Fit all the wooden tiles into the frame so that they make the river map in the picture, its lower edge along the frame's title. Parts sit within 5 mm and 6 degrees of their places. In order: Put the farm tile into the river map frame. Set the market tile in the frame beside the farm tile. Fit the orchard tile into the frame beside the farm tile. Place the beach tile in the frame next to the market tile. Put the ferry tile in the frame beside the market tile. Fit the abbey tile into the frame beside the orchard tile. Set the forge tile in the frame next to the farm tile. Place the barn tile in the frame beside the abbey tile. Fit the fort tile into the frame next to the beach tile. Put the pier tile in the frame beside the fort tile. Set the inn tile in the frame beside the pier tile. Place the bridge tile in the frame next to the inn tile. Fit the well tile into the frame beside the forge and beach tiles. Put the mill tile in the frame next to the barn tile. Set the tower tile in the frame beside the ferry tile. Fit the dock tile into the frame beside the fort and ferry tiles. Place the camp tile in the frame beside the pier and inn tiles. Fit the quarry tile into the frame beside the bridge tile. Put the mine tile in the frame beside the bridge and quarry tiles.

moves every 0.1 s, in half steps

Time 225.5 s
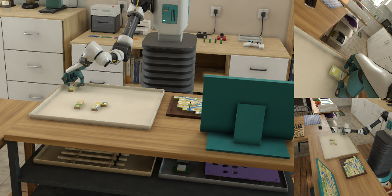C520 R413671743500600500403500524023t517520606i516573608m506543574r490540566l479539559e472639810

R504514502
R504506502
hold
hold
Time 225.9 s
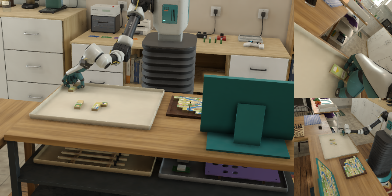C520 R414673743500600500403500524023t517520606i516573608m506543574r490540566l479539559e472640811

Rt501506500i501494500
Rt501512500i502488500
Ri502488500
Rt500508500i500495500
